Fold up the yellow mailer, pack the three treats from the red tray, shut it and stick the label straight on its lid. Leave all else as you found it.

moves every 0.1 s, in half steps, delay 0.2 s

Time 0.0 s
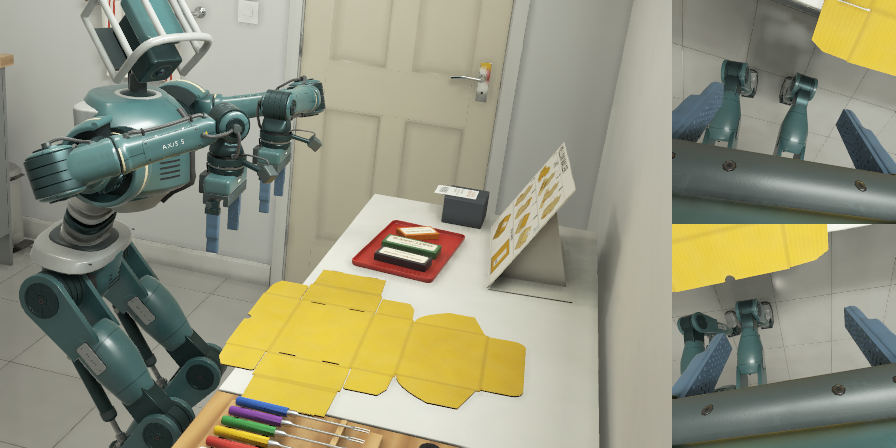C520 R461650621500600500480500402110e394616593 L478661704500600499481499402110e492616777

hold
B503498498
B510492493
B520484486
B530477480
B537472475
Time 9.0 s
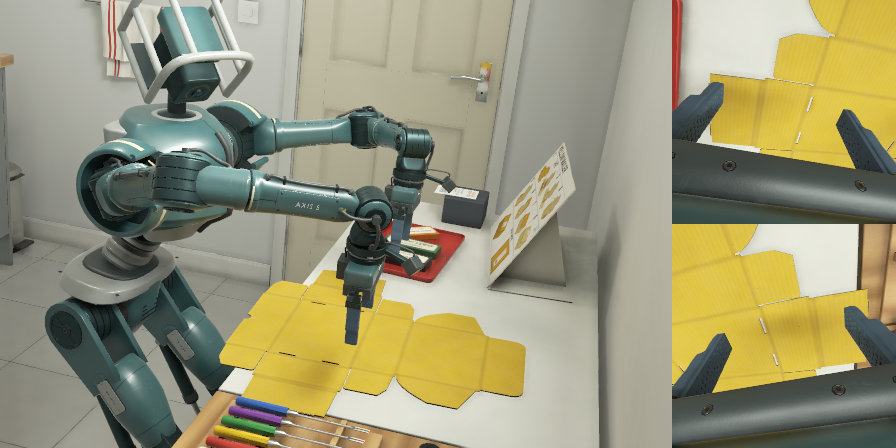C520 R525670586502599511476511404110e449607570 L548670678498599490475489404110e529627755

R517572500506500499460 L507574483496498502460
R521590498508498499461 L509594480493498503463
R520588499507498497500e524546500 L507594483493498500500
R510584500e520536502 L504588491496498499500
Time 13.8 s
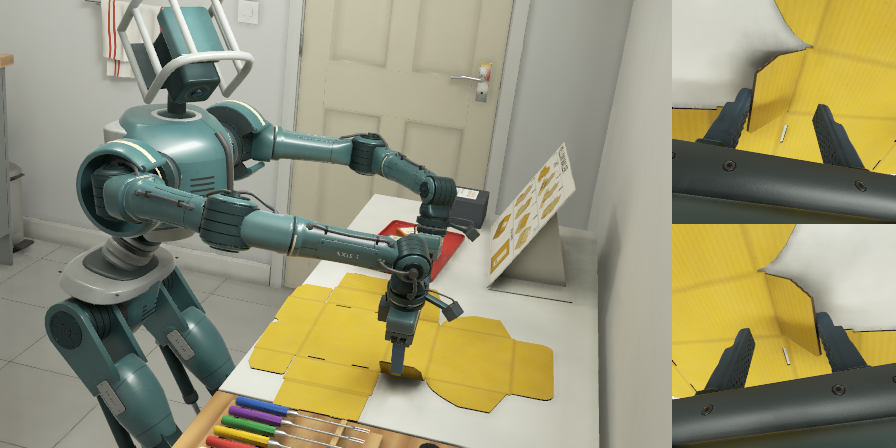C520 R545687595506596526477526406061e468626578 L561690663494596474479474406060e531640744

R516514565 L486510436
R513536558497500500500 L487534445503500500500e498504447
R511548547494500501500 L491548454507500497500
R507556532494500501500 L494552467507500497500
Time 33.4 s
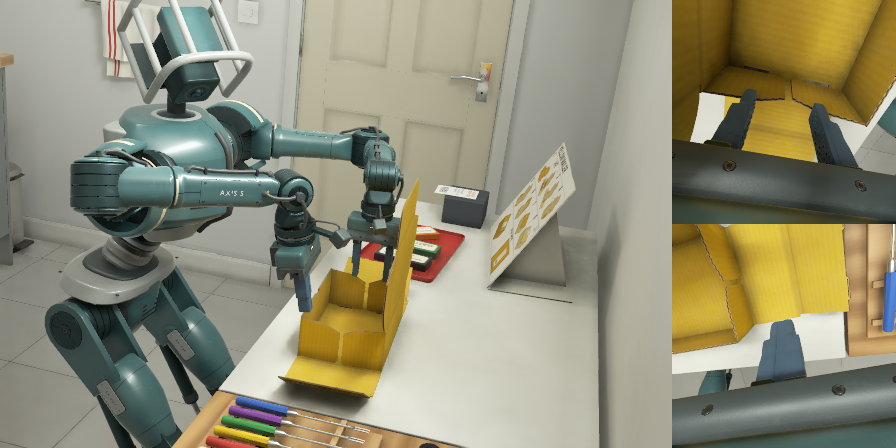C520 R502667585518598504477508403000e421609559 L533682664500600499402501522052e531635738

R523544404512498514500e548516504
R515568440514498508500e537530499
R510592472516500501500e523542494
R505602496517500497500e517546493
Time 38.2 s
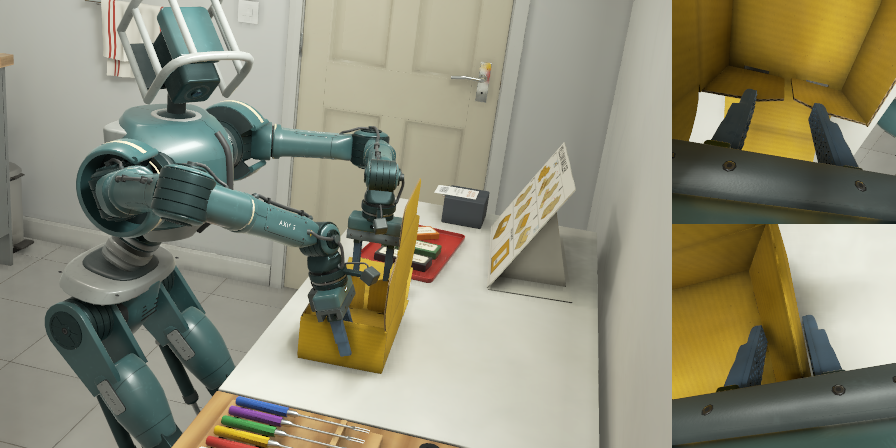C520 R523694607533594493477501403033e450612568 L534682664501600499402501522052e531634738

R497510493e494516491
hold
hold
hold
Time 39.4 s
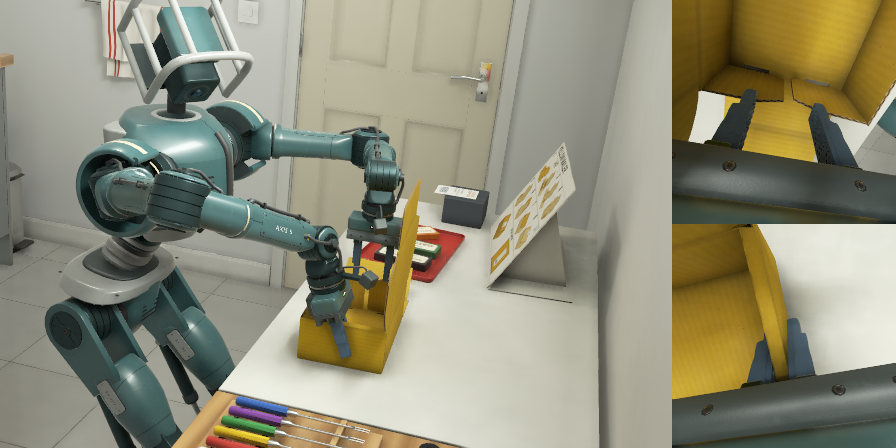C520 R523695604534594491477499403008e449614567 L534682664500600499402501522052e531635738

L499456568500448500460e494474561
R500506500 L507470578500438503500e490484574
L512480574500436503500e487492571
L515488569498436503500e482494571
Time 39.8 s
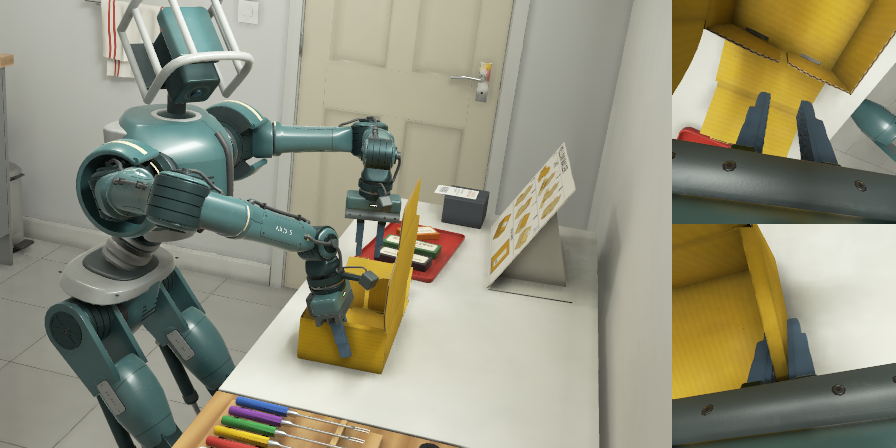C520 R523695604534594492477500403008e449614566 L532672673500600499400500498023e531630747

L516492565497436505500
L518496561497436505500
L520502558495436507500
L524504556494436505500
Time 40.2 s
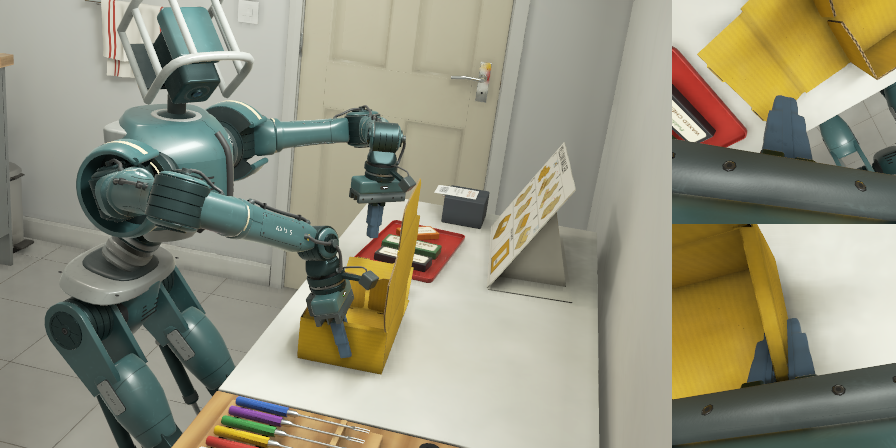C520 R523695604534594492477500403008e449614566 L534669689499600497413497451000e527629763

L525506554493436507500
L525514552493438507500
L524528549491440509500
L518554534488458506500
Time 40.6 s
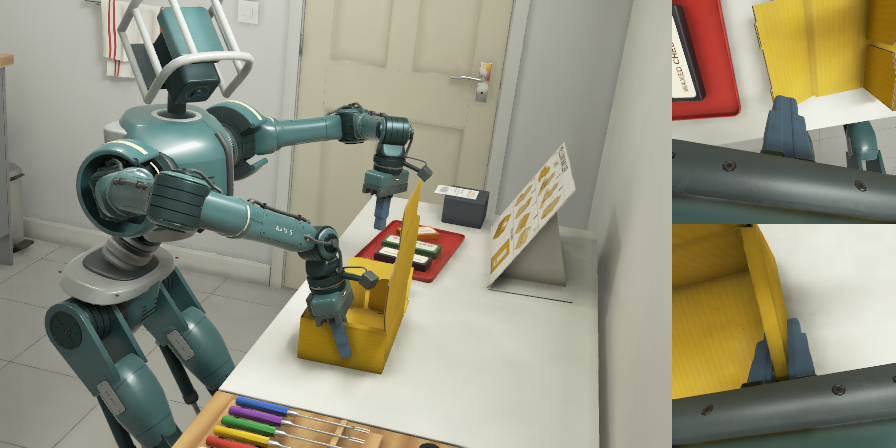C520 R523695604534594492477500403008e449614566 L539669701497600491446491416000e521631776

L511580515487476505500
L503598502485490504500e477526530
L500600493481496503500
L495580472471500507500
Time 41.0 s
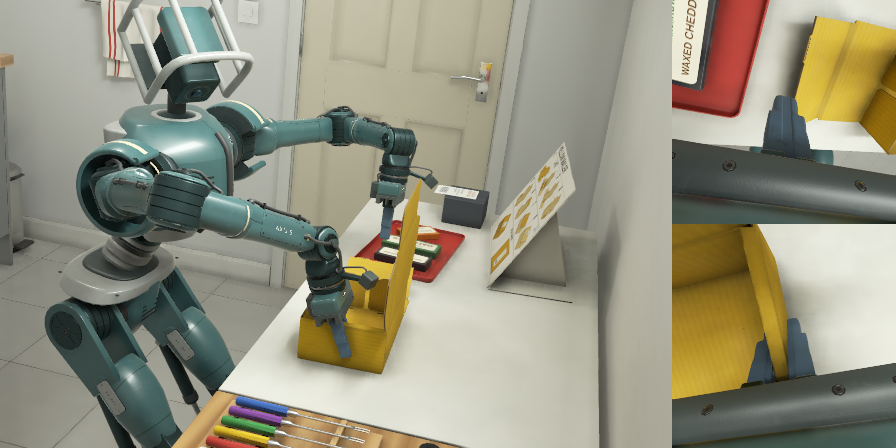C520 R523695604534594492477500403008e449614566 L543681709495598481477481405000e515636786

L491554450463500508500
L487528435465500508500
L483510430474500506500
L483500430482500505500
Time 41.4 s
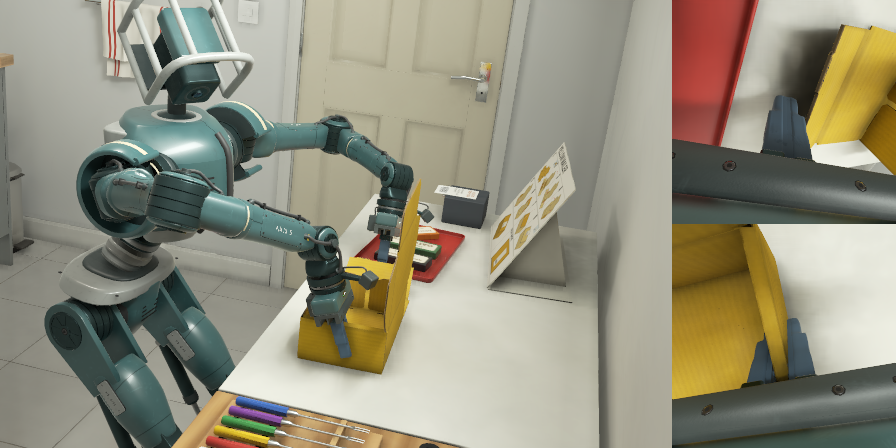C520 R523695604534594492477500403008e448615566 L542698703491592462480461410000e511642790

R499506502 L486484439489500502500
L491462454
L491442464497500500500
L490436459494500501500
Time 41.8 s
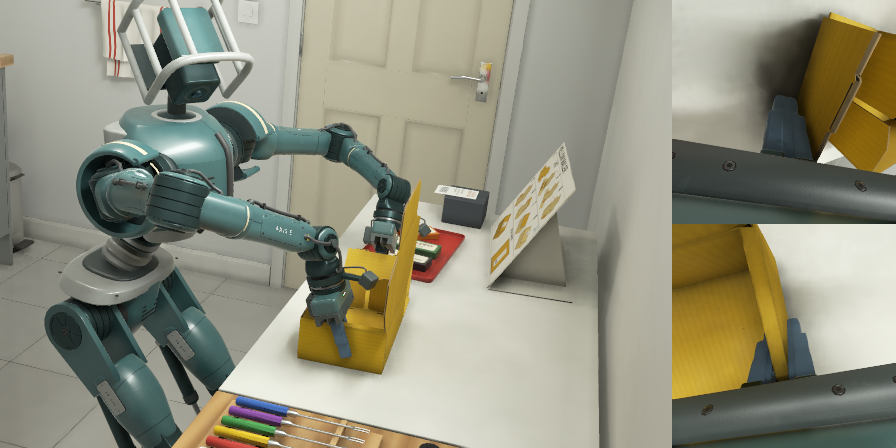C520 R523695604534594491477499403008e448615566 L538698689488585449481447417000e515646785

L489446456494500501500
L492468470
hold
hold
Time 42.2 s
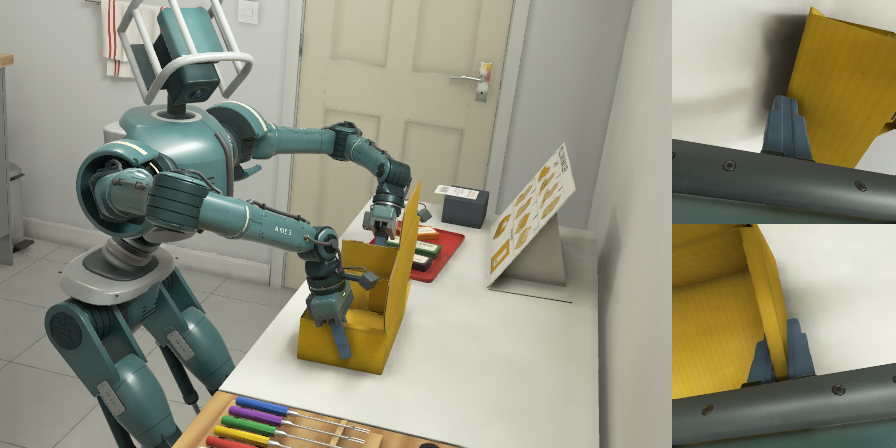C520 R523695603534594491477499403008e448615566 L537685681488583446482445419000e518643781

L500502500499502502500
hold
hold
hold
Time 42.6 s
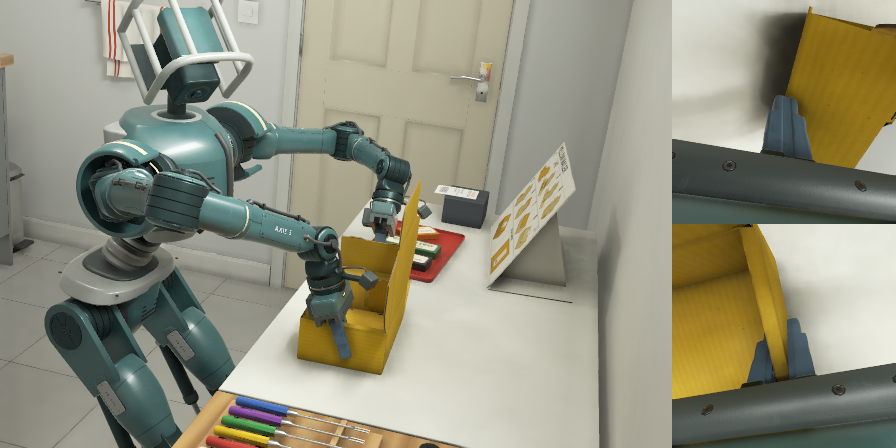C520 R523695603534594491477499403008e448615566 L536684680488583445482444419000e519643780

L494492474498500499540e510490485
L487482449497500500540
L486486436499500502540
L485496438502500501540
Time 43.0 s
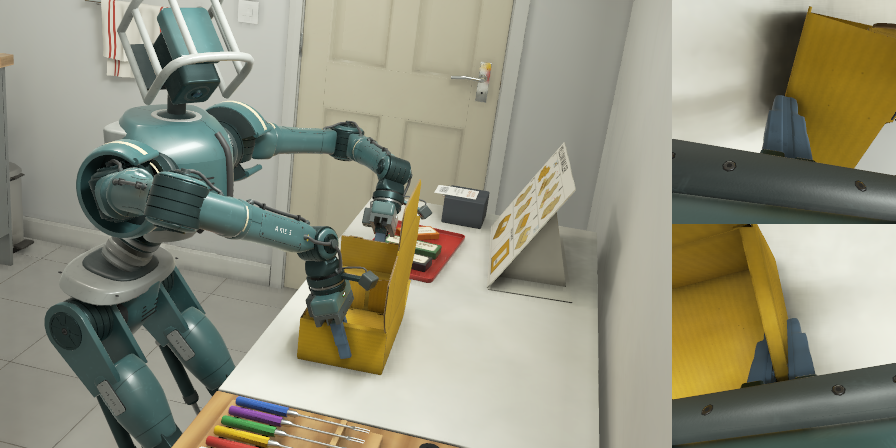C520 R523695603534594491477499403008e448614566 L536683678488582444482443420001e519642779

L490502449504500498540
L491502460504500498532
L493504468506500499500
L495510472510500497500
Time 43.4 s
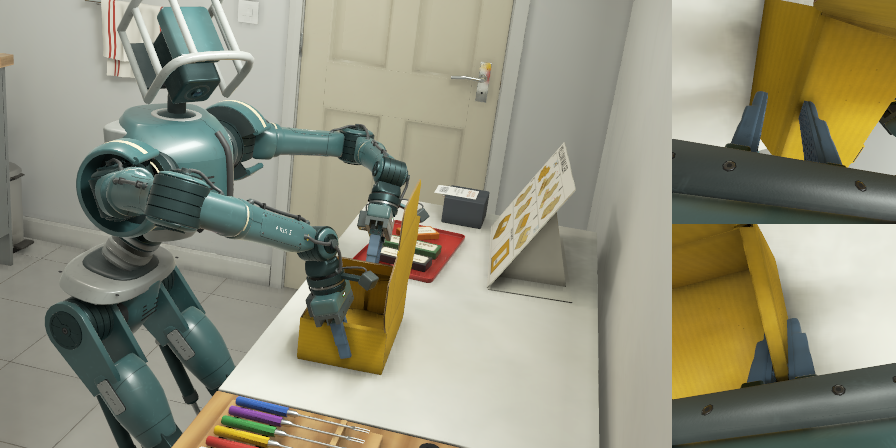C520 R523695603534594491477499403008e448614566 L533680665488583445482444419041e526641767

L498516479520500492500
L500520486532500486500
L502522490539498479500
L505524493542496475500
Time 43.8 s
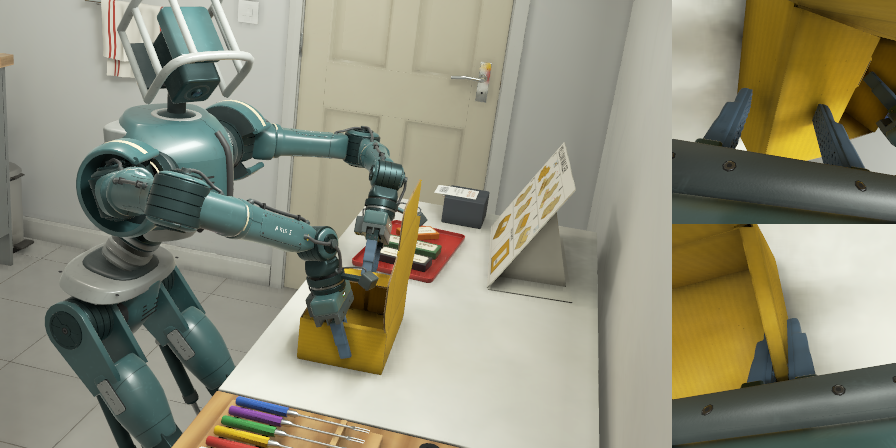C520 R523695603534594491476499403008e448614566 L532682660490587452480450415060e528640760

L508528496538496470500e509460428
L513530499534494465500e505468437
L515536506526492460500
L514540508517494458500
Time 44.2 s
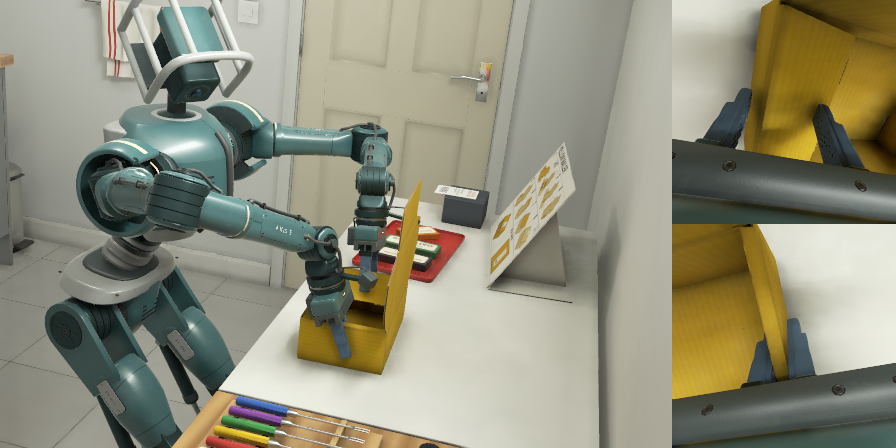C520 R523695603534594491476499403008e448614566 L532687658507597478476480405060e531633744

L509528504508498474500
hold
L502502501
hold
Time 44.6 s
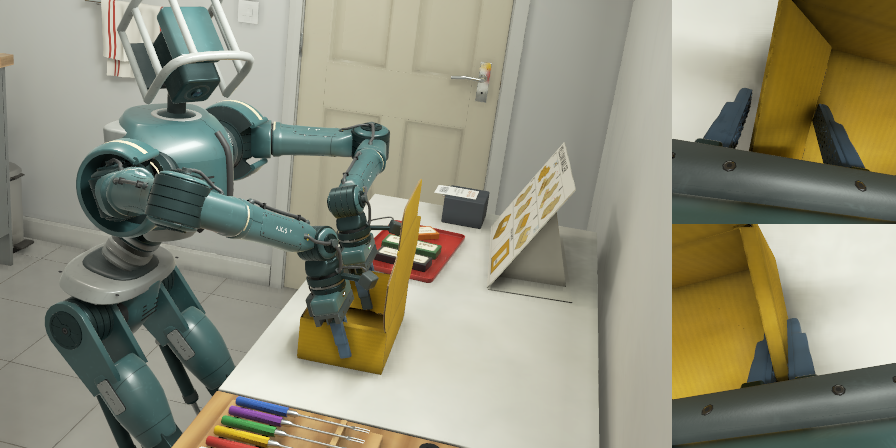C520 R523695604534594491476499403008e449614566 L535694659533594492477500403060e531631735

L500502503500500500460
L501504506500500500460
L503506510500500500460
L504506512500500500460
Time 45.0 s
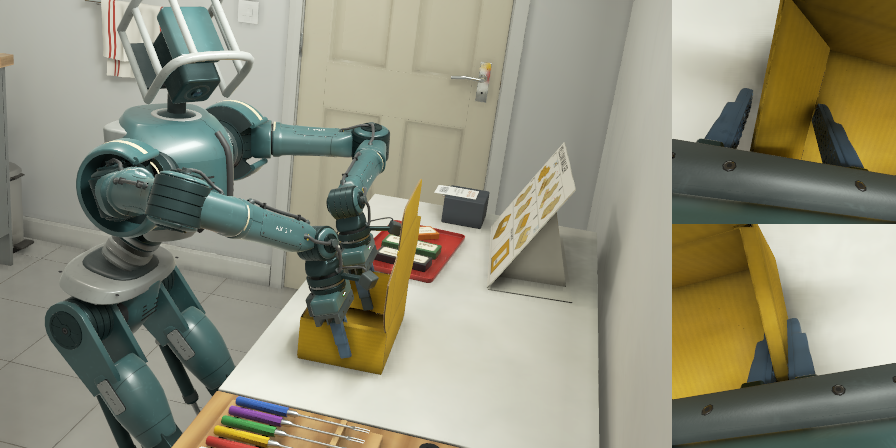C520 R523695604534594491476499403008e449614566 L535694659533594492477500403054e531631735

L504506515503498500460
L504506515
L504506512
hold
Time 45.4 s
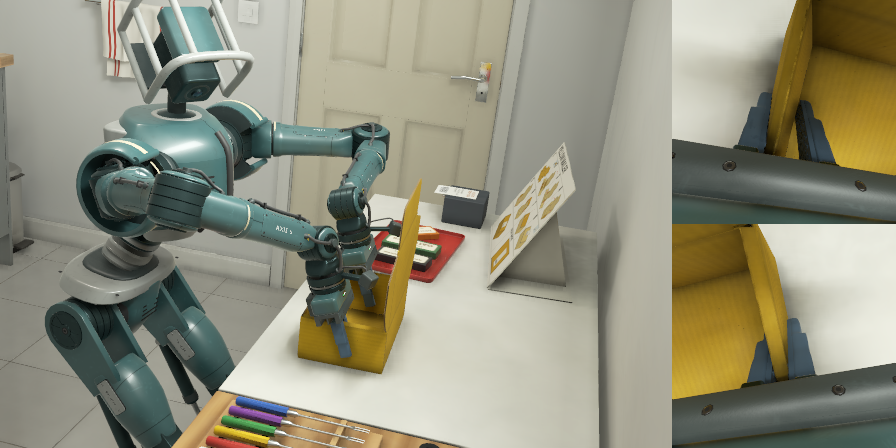C520 R523695604534594491477500403008e449614567 L536695661534594492478500402020e531632738

hold
L503504500
hold
hold
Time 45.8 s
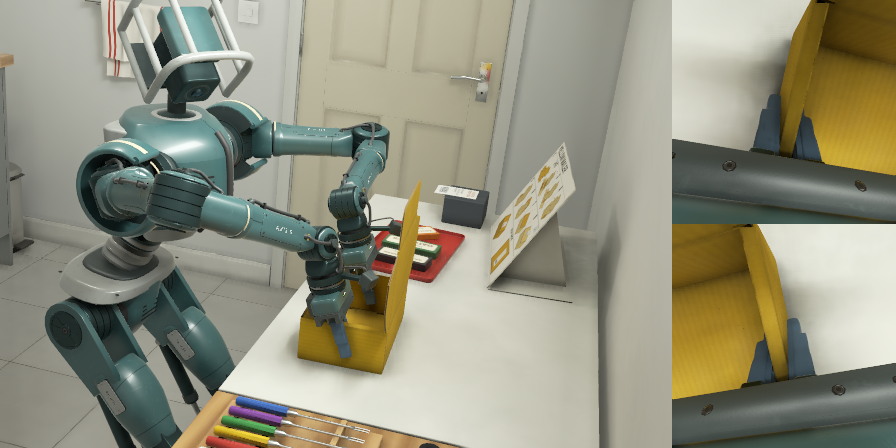C520 R523695604534594491477499403008e449614566 L536696663533594492477499403008e531632739

hold
hold
hold
R505502486502506501506 L521500483500506500506
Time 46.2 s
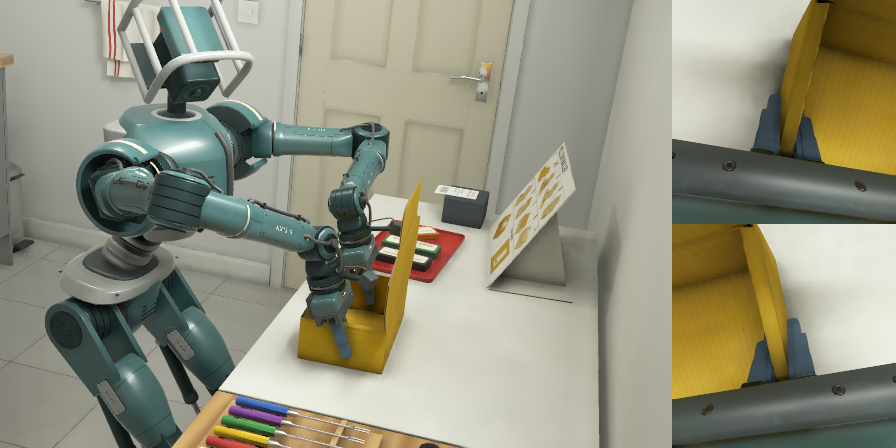C520 R523695604534594491477499403008e449614566 L536696663533594492477500403008e531632739

R511500471502514501500 L542498468500512500500
R515500464502516501500 L551496462500514500500
R514500466502516501500 L549498461501514498500e499496470
R514502466500516500500 L549502461501514498500e498498474
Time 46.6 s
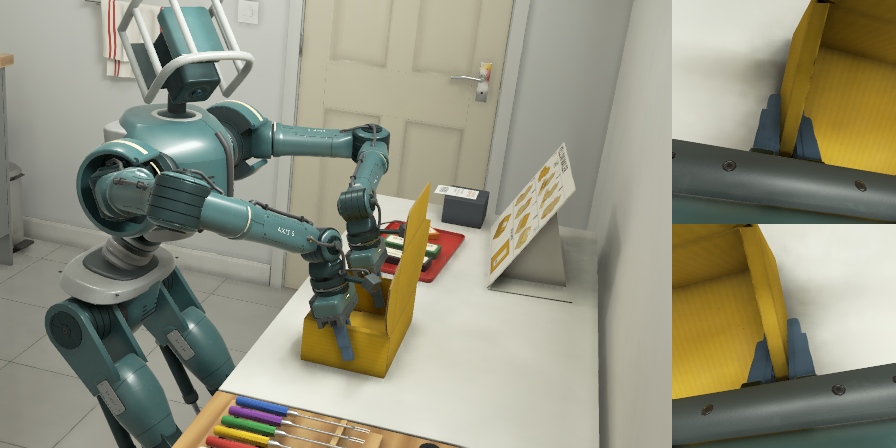C520 R524695600533594490471500404009e449614566 L541695658532594490471500404008e531632738

R513506468500514500500 L547506464498512499500e498502474
R509516477502510501500 L533514477500508500500e499508477
R504524488 L517520490
R499536492 L508532499500500500500
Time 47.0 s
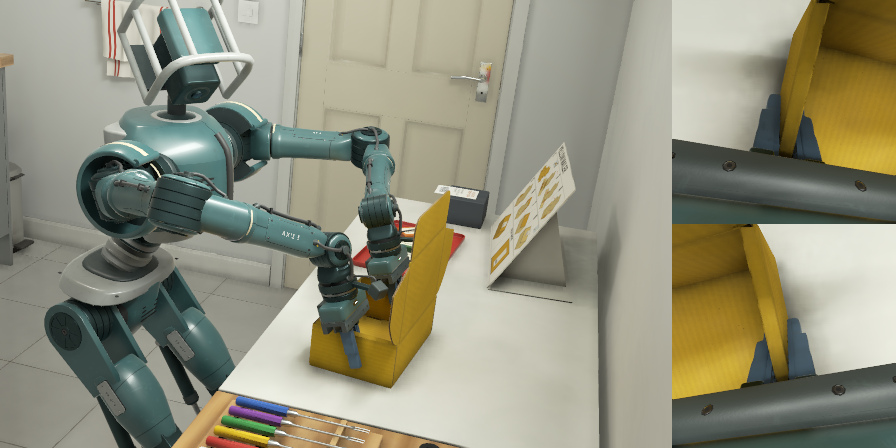C520 R528695594532594486461500408009e449616567 L550696650531594486461500408009e531632732

R497546493 L507542497
R497556493502502504506 L506554499502500501506
R497560493 L506556499
R497552493 L504550501
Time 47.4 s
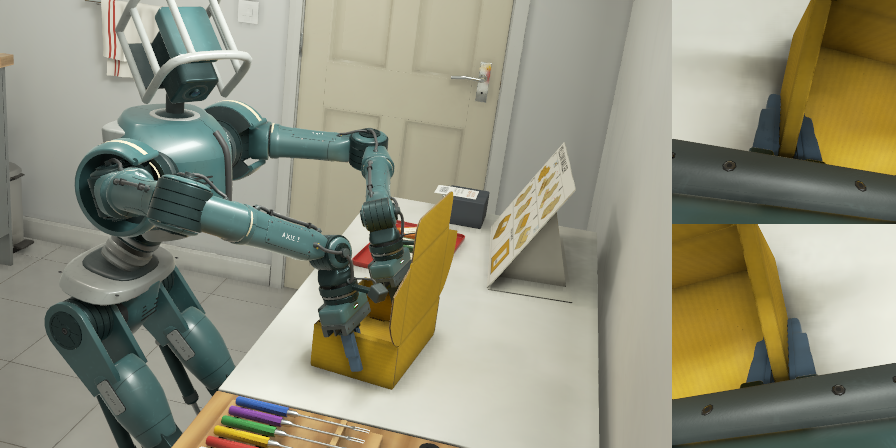C520 R528696594533593485460499408009e450617567 L551698649533593485460500408009e531634730

hold
hold
hold
hold
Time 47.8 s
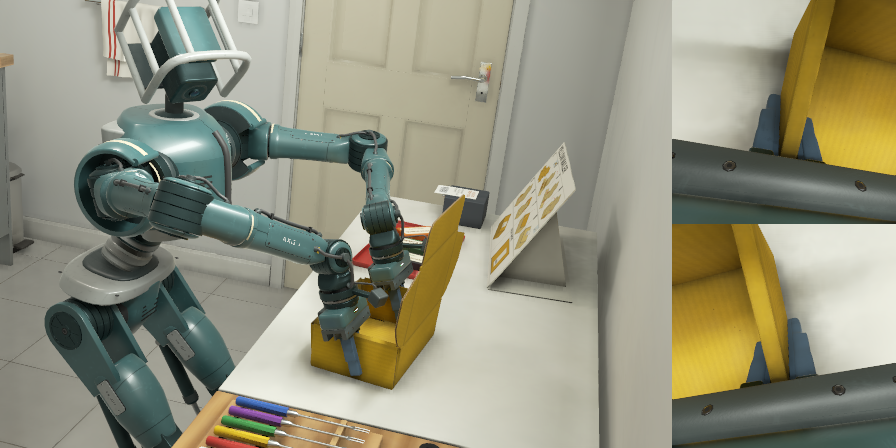C520 R528698594532594486460500409009e451618567 L551699649532594485460499408009e531635730

hold
hold
hold
R499550492 L504550501
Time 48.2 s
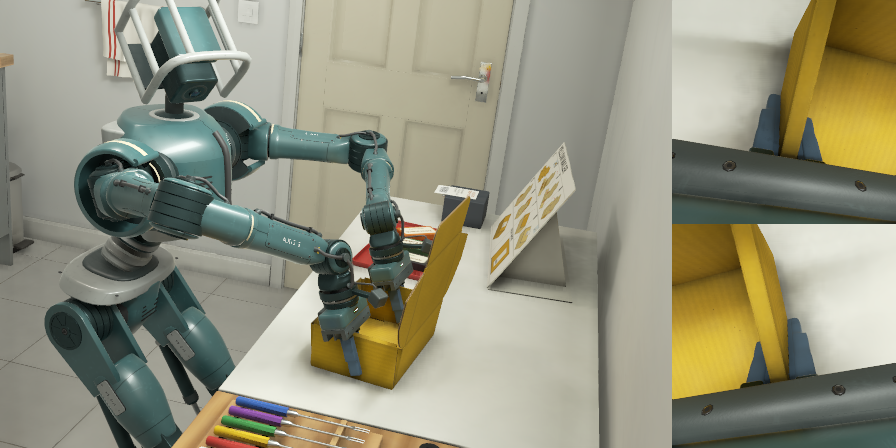C520 R528698594532594486459500409009e451618567 L551699649532594485460499408009e531635730

R499554492 L506554502
R499556492
hold
R499554492
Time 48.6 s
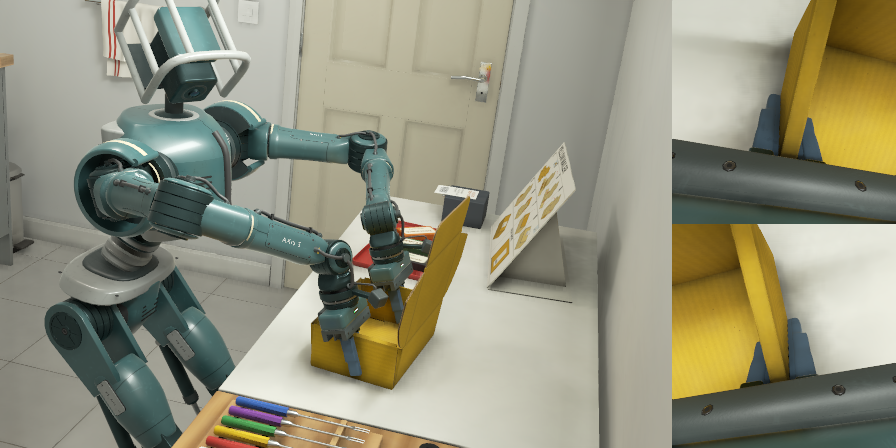C520 R528698594532594486459500409009e451618567 L551699649532594486460499408009e531635730

hold
hold
hold
hold
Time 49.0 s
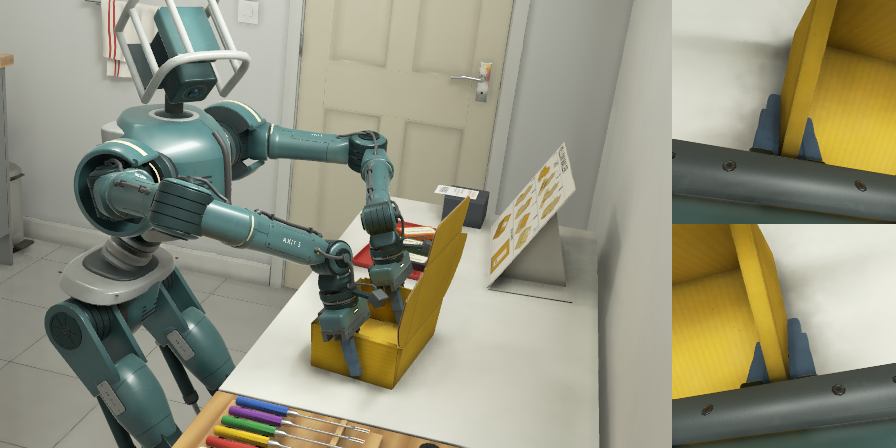C520 R528698594532594486459500409009e451618567 L551699649532594486460499408009e531635730

hold
R499540492502500501505 L506540502502500501505
R499528492 L506528502
R499516492 L506514502
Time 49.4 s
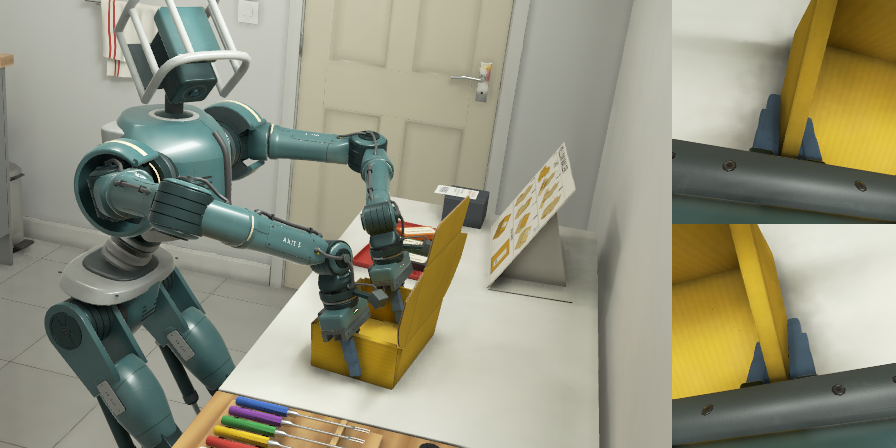C520 R528698594532594486459500409009e451618567 L551699649532594486460499408009e531635730

R499504492 L506504502
R499502492 L506502502
R500502493500500500500
hold
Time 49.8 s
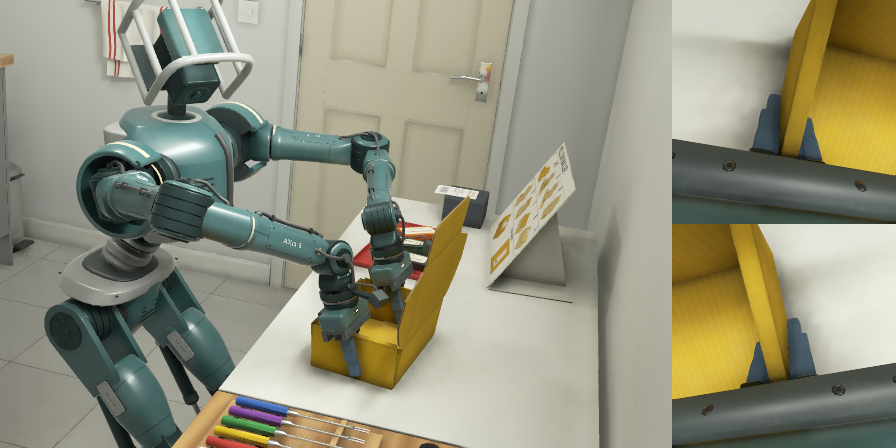C520 R528698594531594486459500409009e450618566 L551699649531594486460499408009e531635730

R499504494
R499512494 L505510503
R499520494 L505520503
R499530494 L505528503
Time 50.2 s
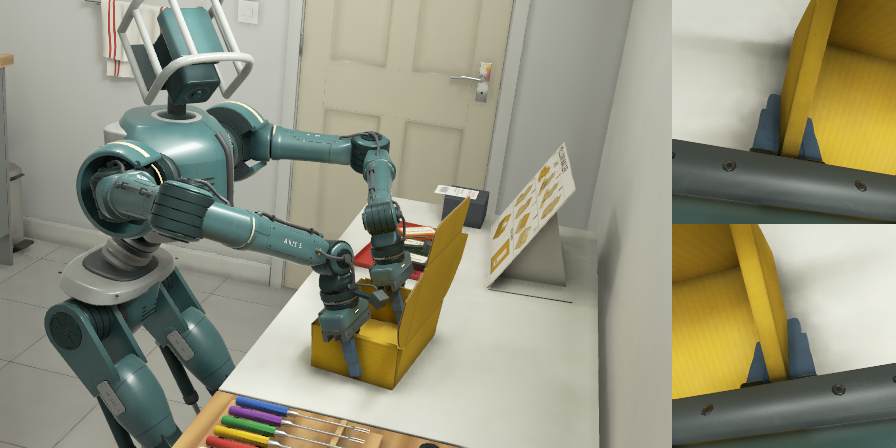C520 R528698594531594486459500409009e450618566 L552699649531594486460499408009e531635730

R499538494 L505538503
R499548494 L505546503
R499554494 L505554503
R499556494 L505556503
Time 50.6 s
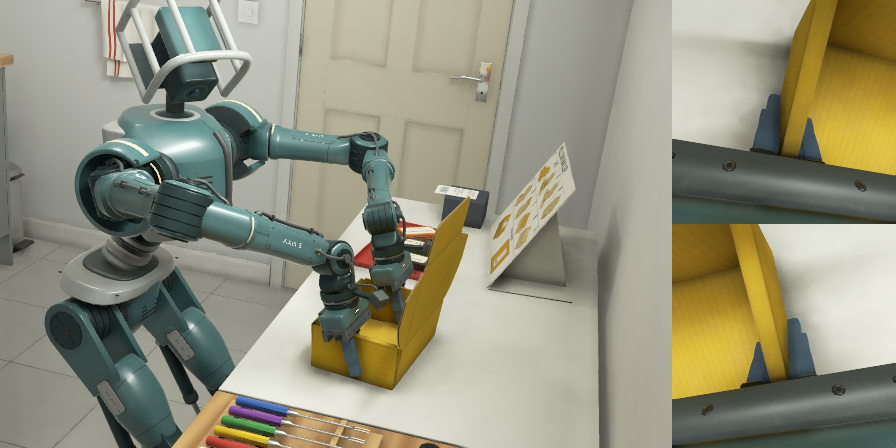C520 R528698594531594486459500409009e451619567 L552699649531594486460499408009e531635730

hold
R499556494
hold
hold
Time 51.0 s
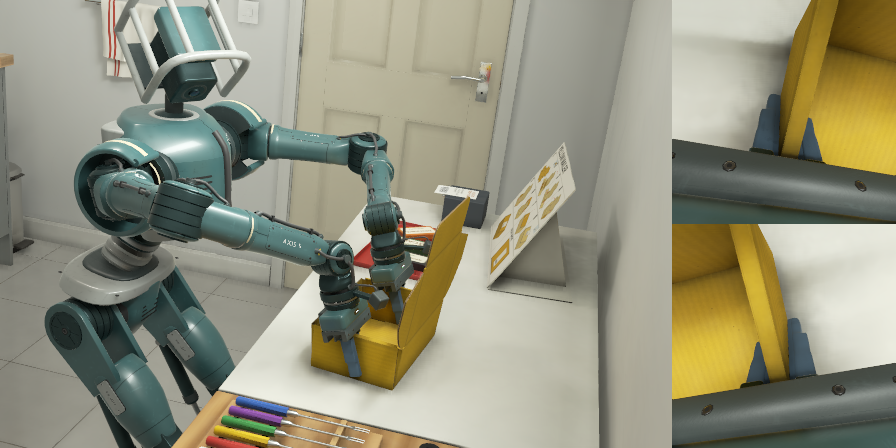C520 R528698594531594486459500409009e451619567 L552699649531594486460499408009e531636729

hold
hold
R499556494500500500511 L507554505501500498511
hold
hold
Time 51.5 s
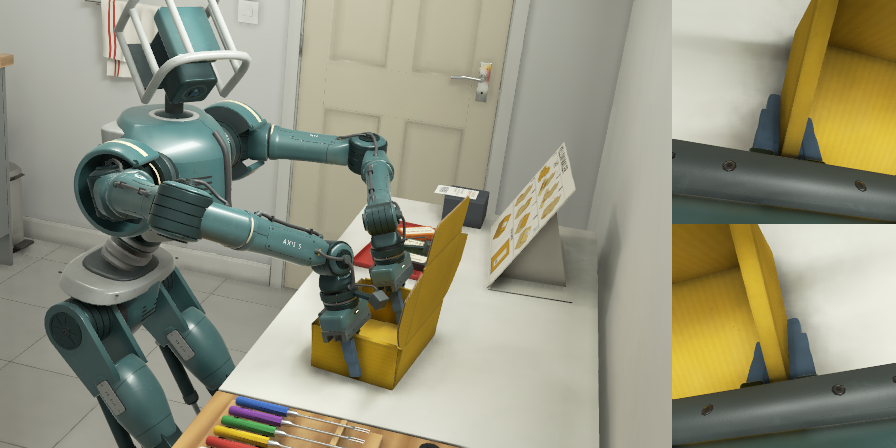C520 R528698594531594486459500409009e451619567 L552699649531594486460499408009e531636730

L507552505
R500552490494500498500 L508552506503500495500
R499552487488500499500 L510550507507500493500e499508494
R500550486486500500500 L510550507510500490500
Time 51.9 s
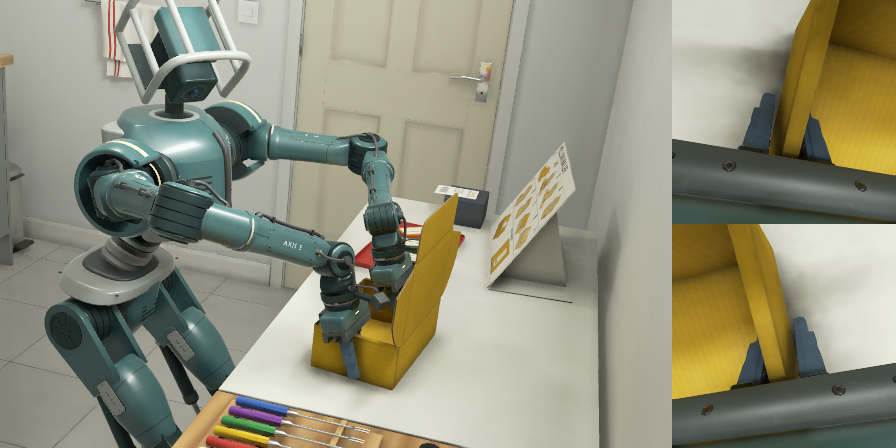C520 R527699594529595488459501409020e451619567 L551700649529595486460499408020e531636730

R499550487484500501500 L510548507511500488500
R501550488486500500500 L510548507508500489500
hold
hold
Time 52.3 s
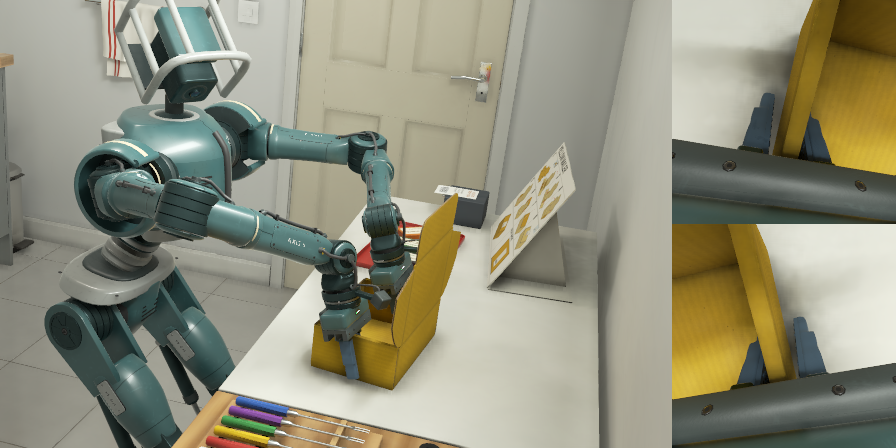C520 R527699593526595482459494409020e453619568 L552700650532595493460506408020e531635727

L508550503502500494500
hold
hold
hold
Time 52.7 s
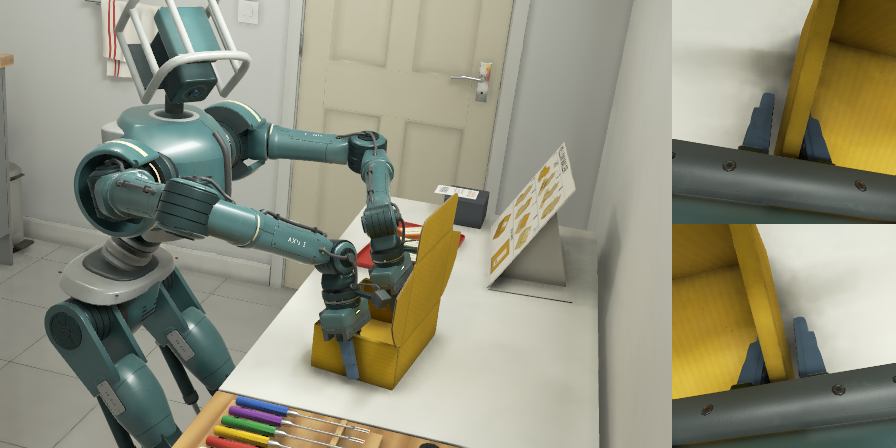C520 R527699593527594481459493409020e453618568 L552700650532595493460507409020e531634726

hold
R502538494494500498540 L506534502502500494540
R502522494 L506518502502500494540
R503508495 L507502500500500493540
R503494495 L506488499499500492540
R505482496 L504474498499500494536
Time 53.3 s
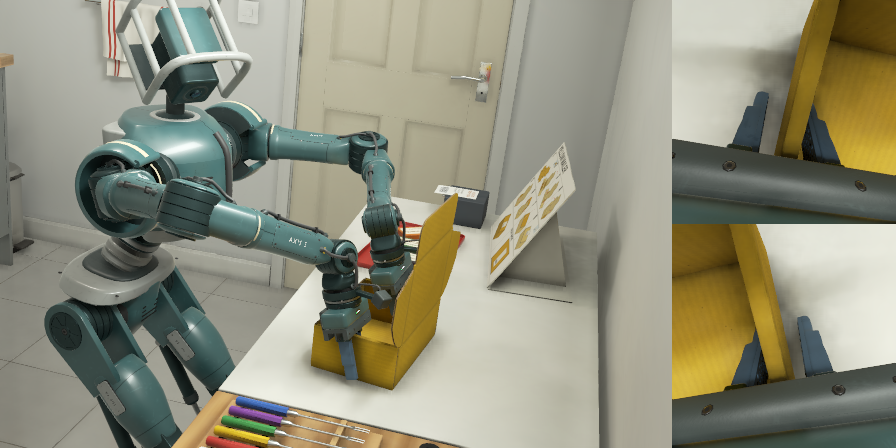C520 R527699593526595481460492409032e453618568 L552700651532595494460508409035e531634727

R503468500498500496500 L497458498498500499500
R491446509504500498500 L482432502497500505500e500464514
R481428513509500501500 L468414511494500513500e499454529
R471414514511498505500 L469414534494498515500
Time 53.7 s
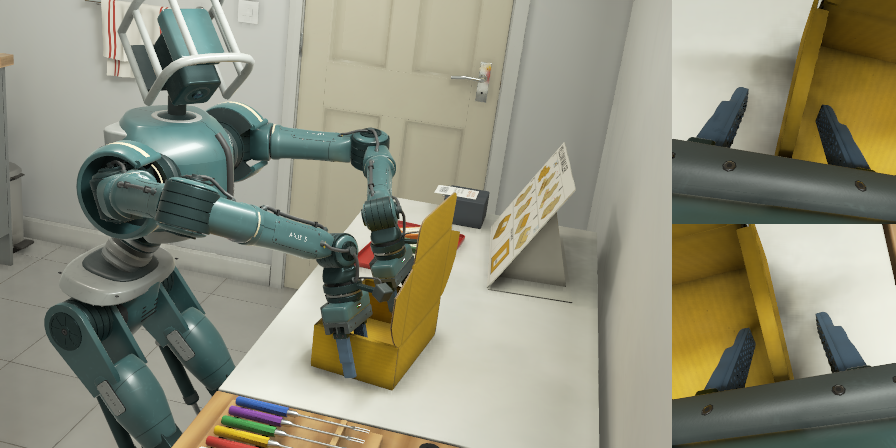C520 R527694592527594479459491409060e452616568 L552694650534594494460508409071e531631727

R463414508511494508500 L479432561497498515500
R449428482508482510500 L495458591500498514500
R438446449502468511500 L507480615502500511500
R430460426498460510500 L515494625503498510500e482500612
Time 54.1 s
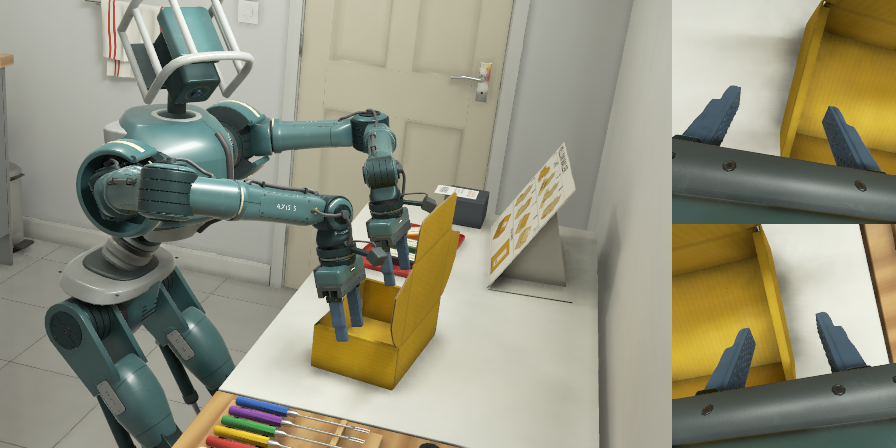C520 R521676595524596487461497408060e443610565 L546676658525596491461501408080e530623737

R426472417495456511500 L517502626505498511500
R427476410494454513500 L517504629505498511500
R432478416494456513500 L519504630505498511500
R460486450495474507500e457510495 L521504627503498510500
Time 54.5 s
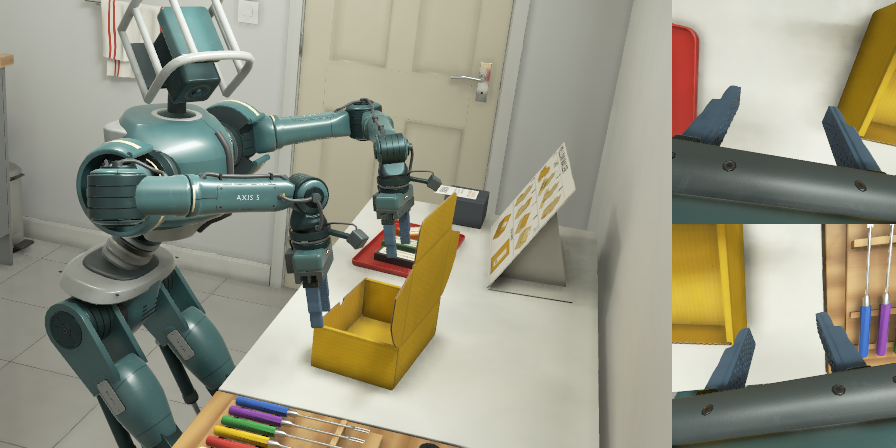C520 R506666581520598492488494401060e425612558 L549673684517598493462500408080e527623761

R487498481498490503500 L520506629503500510500
L521506627503500510500e448508574
L519504626504498508500
L519502626504498508500
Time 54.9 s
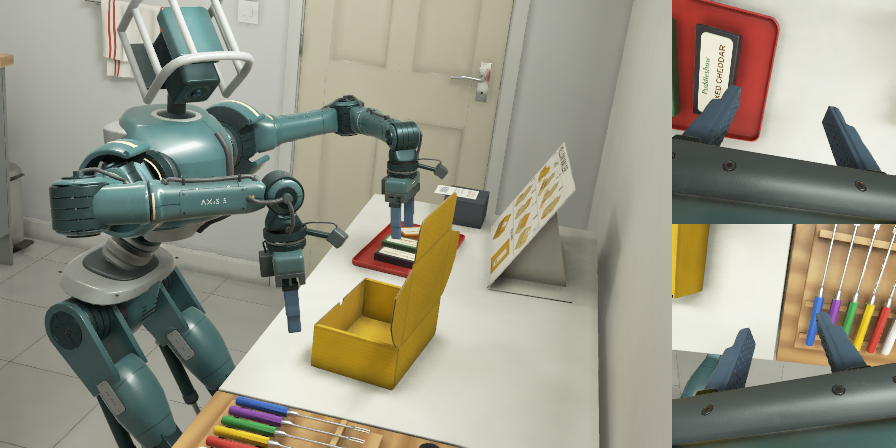C520 R497663569516598493510492401060e415615556 L553673712510599495462499407080e517627782

L518502627504498508500
L519504626504498508500
L518502617504498508500
L510502573
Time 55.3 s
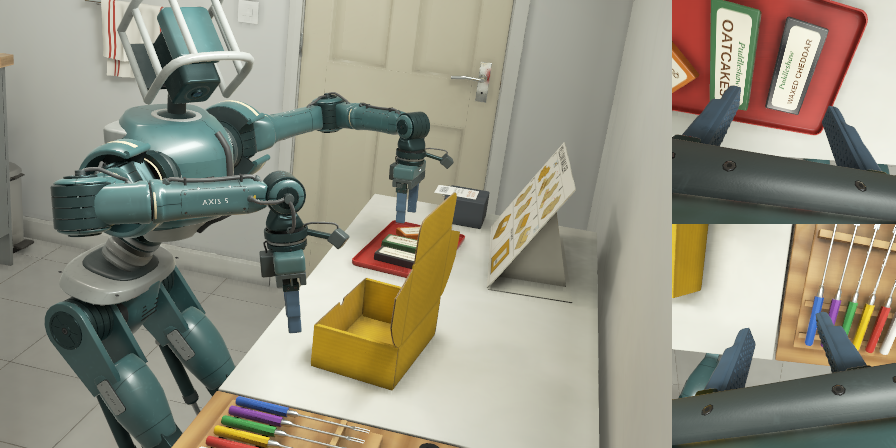C520 R497663569516599493510491401060e415615557 L557674740504600498464499407080e505630796

L503502524
L502502501502500501500
hold
hold
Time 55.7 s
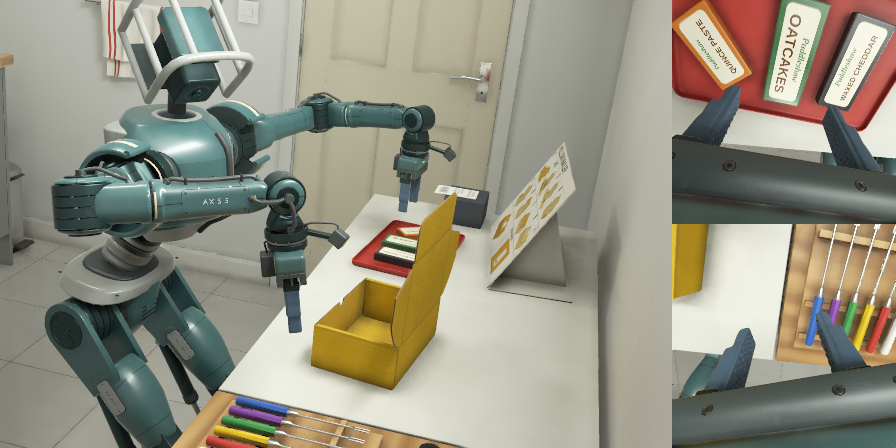C520 R497663569516599493510491401060e415615557 L559674756500600499464499407080e500631800

hold
hold
L514538490
L526576484
L525592486e518508485
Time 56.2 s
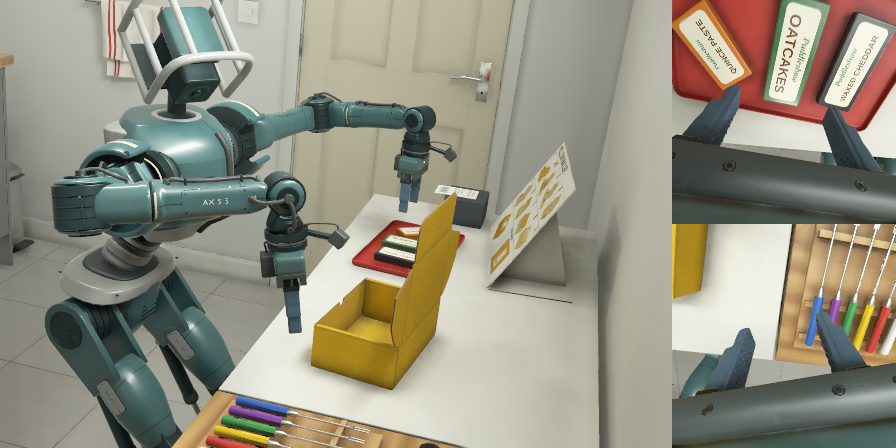C520 R497663569516599493510491401060e415615557 L559674756500600500464500407080e500631800

L517590490
L509576494
L504560498
L500532500501500498500
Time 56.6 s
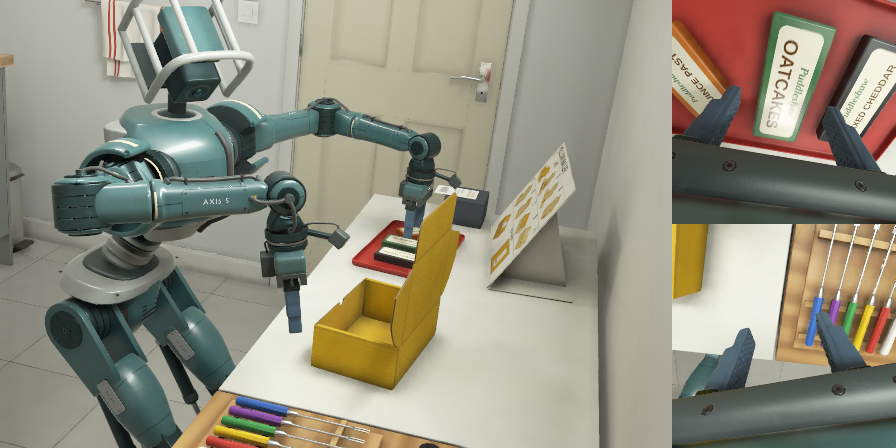C520 R497663569516599493510491401060e415615557 L564692753499600500464500407080e504633797

L500510500
hold
hold
L498500499500500500497
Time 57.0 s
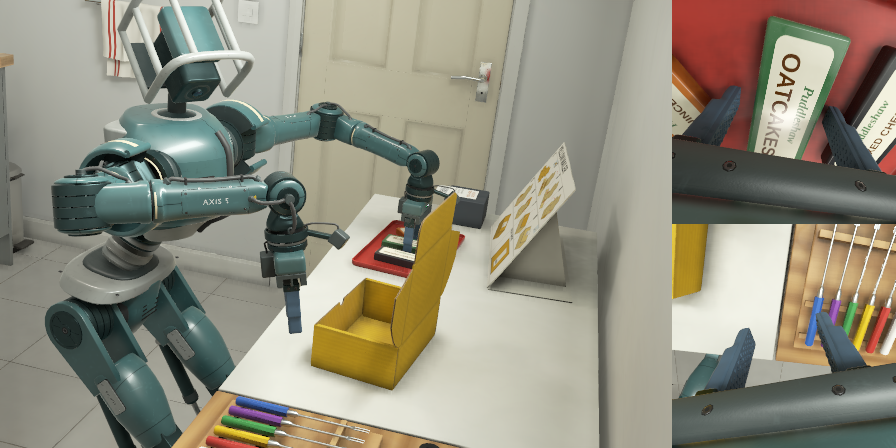C520 R497663569516599493510491401060e415615557 L564700753500600500464500407080e505635796

hold
L500500500500500500497
hold
L500500500500500500497
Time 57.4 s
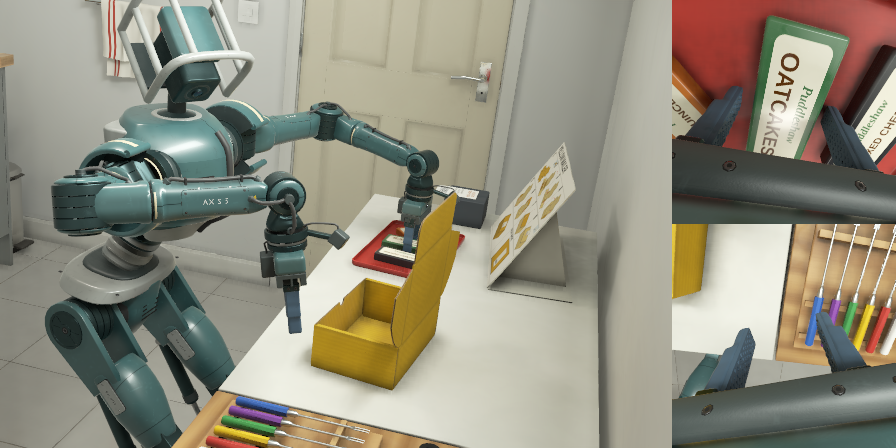C520 R497663569516599493510491401060e415615557 L564700753500600500464500407074e505635797

hold
L500500500500500500497
hold
L500500500500500500497
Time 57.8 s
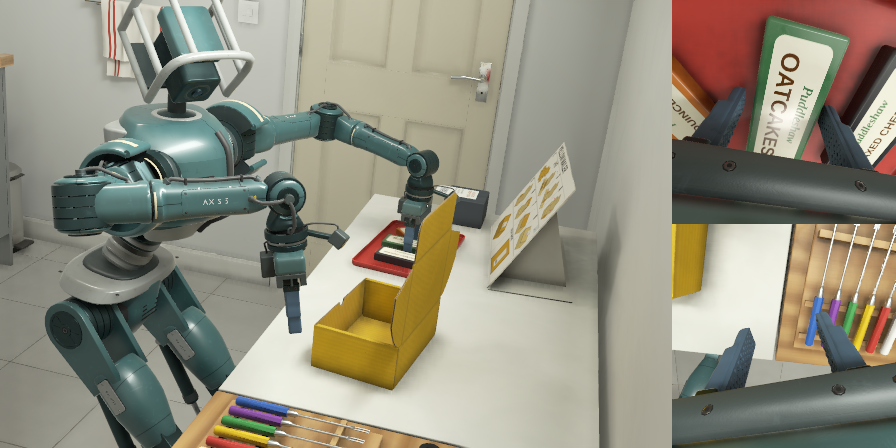C520 R497663569516599493510491401060e415615557 L564700753500600500464500407068e505635797

hold
L500500500500500500497
hold
L500500500500500500497
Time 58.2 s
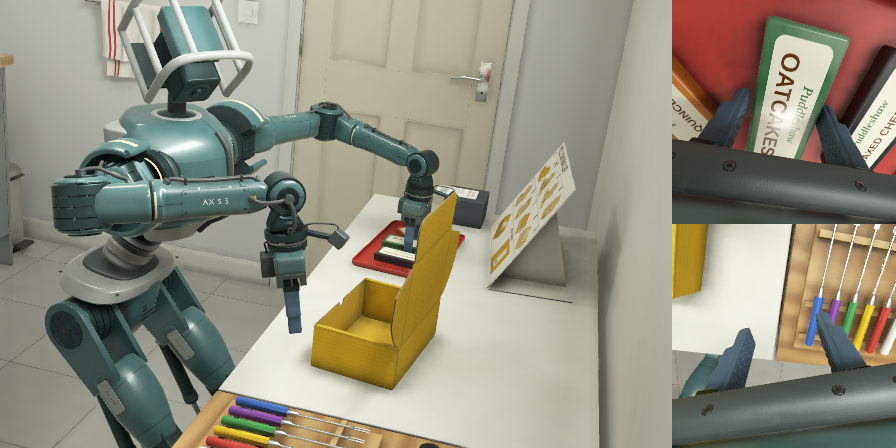C520 R497663569516599493510491401060e415615557 L564700753500600500464500407062e505635797

hold
L500500500500500500497
hold
L500500500500500500497
